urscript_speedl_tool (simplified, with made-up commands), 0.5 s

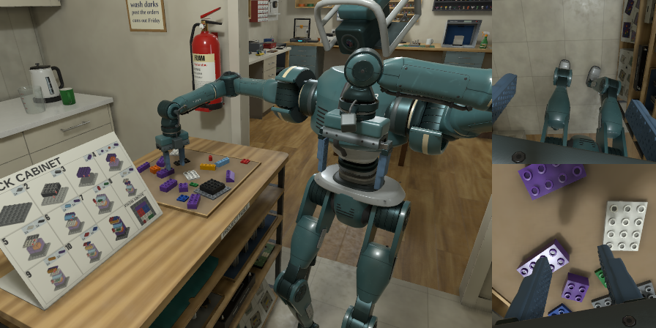R -270 533 1126, 0 100 1, 76 0 66, 48. L 205 311 606, 0 100 0, -77 0 64, 110. Base. Camera 613, -1 43 90, 100 1 0

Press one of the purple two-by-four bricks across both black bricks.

right: speedl(in_tool([0.156, 0.031, 0.005, 0.00, -0.01, 0.66]), a=5)
right: rq_move(152)
left: speedl(in_tool([0.000, 0.000, 0.000, 0.00, 0.00, 0.00]), a=5)
left: rq_move(0)
set_base([0.000, 0.000, 0.000])
